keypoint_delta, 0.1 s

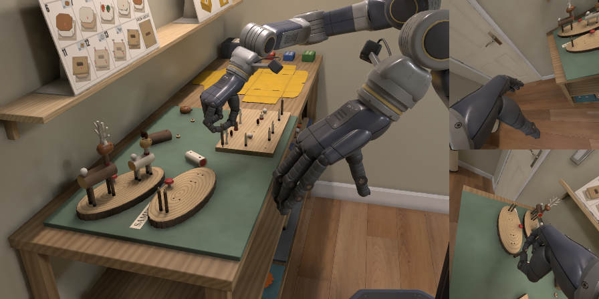R -25 443 962, -6 100 -4, -82 -7 -57, 0, tips 18 37 105, 19 55 108, 6 46 63, -10 42 56, -22 42 51. L 123 332 512, 0 100 0, 99 0 12, 96, tips 15 12 123, 21 -106 124, 4 -106 125, -13 -107 122, -28 -104 102. Base. Camera 565, -2 45 89, 100 3 0

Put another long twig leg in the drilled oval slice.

R471500456500499500500499500t500504498i501496498m500500500r500499500l501500500 L500500500 B500500500
